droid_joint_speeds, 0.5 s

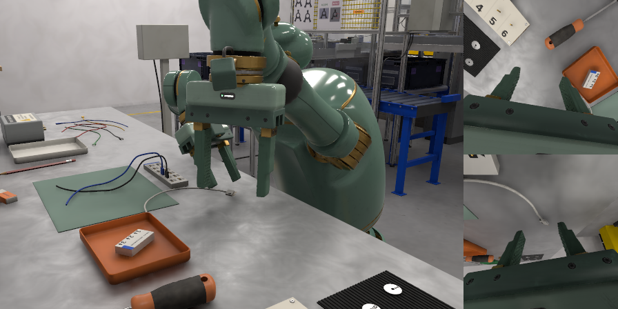R joints 127 -23 -72 52 -97 90 -66, 501 287 35, -21 57 -80, -91 -42 -6, 57. L joints 153 16 90 37 12 134 119, 595 578 141, 6 7 -100, 72 -70 0, 68. Torso joints 49. Camera 775 1032 322, -35 -89 -29, -93 37 0

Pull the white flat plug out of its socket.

[0.33, 0.03, 0.10, -0.26, 0.13, 0.31, -0.23, 0.38, 0.00, 0.00, 0.00, -0.01, 0.00, 0.00, 0.00, 0.38, 0.000]
